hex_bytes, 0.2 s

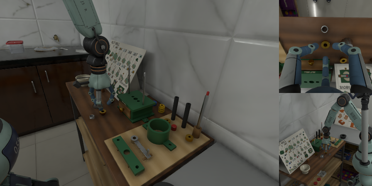R -154 337 544, 0 100 1, -7 -1 100, 44, tips 0 -30 146, 26 15 146, -26 15 147. Base. Camera 394, 2 45 89, 100 -4 0

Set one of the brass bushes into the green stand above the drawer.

8017FE883800800800B08800800800800800800800800800800800800
